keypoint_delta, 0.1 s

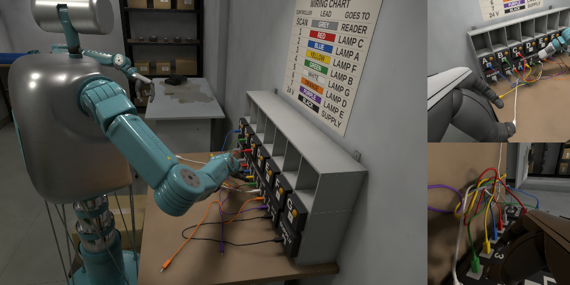R 145 602 876, 71 67 20, -27 0 96, 14, tips 15 27 124, 15 68 125, 6 43 74. L -305 403 1198, 11 86 -50, -99 8 -8, 16, tips 15 -25 124, 16 -68 125, 6 -43 74. Base. Camera 692, 1 46 89, 100 -3 0

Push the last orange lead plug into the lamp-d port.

R496507555502496508504496499t500500500i500500500m500500500 L500500500496500500504500500t500500500i500500500m500500500 B500500500
